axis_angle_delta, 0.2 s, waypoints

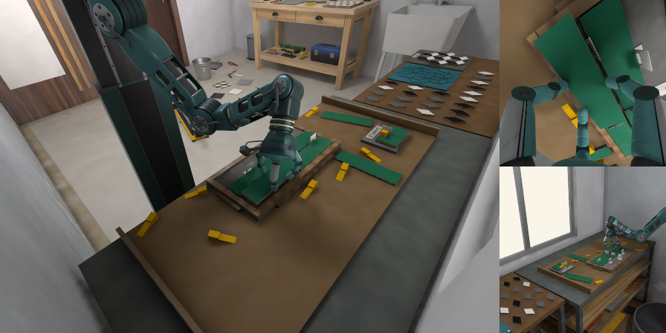R 496 176 71, -6 -2 -100, -62 78 3, 65, tips 0 -36 151, 42 24 153, -32 19 151. Base. Camera 896 -180 563, -64 43 -64, 60 80 -7

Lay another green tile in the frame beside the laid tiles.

position: -0.5 0.2 -1.8; rotation: 0.48 -0.45 0.76 1.2; gripper: 5.0; thumb: 0.0 0.4 -0.1; index: -1.7 -1.0 -0.3; middle: 0.8 -0.5 -0.2
base: 0.0 0.0 0.0
